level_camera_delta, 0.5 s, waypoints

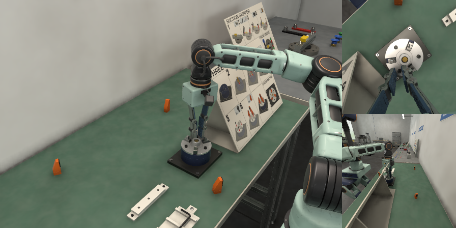R 90 638 882, -1 100 -1, -87 -1 -49, 16. Base. Camera 1573, 0 54 84, 100 0 0

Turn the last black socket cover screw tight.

R500501500500500500484 B500500500
